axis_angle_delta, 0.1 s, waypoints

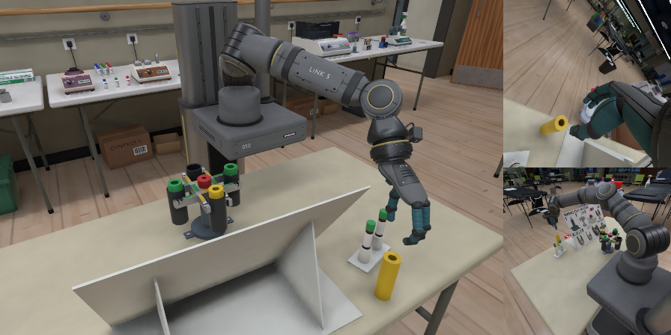R 682 -22 177, 0 0 -100, 95 -31 0, 46, tips 12 10 104, 18 69 105, 3 69 105. Base. Camera 928 -457 542, -75 43 -49, 50 86 -1

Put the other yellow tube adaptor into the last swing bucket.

position: -0.2 0.2 -4.2; gripper: 4.6; thumb: 0.0 0.0 0.0; index: 0.0 0.0 0.0; middle: 0.0 0.0 0.0
base: 0.0 0.0 0.0
